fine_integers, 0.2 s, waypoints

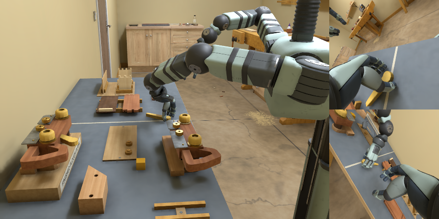R 430 -281 1022, 0 0 -100, 86 50 0, 37, tips 13 14 105, 20 64 106, 5 64 105, -8 33 55. L 497 -141 877, 0 1 -100, 39 92 1, 44, tips 13 -11 105, 17 -68 105, 4 -67 105, -11 -68 102. Base. Camera 301 960 1357, 18 -91 -37, -98 -19 0
42967,-28144,102208,15634,27212,55,3701,1299,1432,10483,2015,6363,10551,525,6424,10501,-809,3349,5539,49717,-14131,87747,6219,30767,155,4417,1272,-1072,10452,1725,-6769,10512,382,-6730,10527,-1075,-6781,10221,0,0,0

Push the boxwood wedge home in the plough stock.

42951,-28130,102222,15631,27212,56,3706,1311,1417,10412,2010,6358,10553,546,6443,10505,-811,3349,5549,49704,-14080,87359,6205,30758,147,2554,1272,-2172,10452,1725,-5769,10512,382,-5730,10527,-1075,-5781,10221,-1,0,1
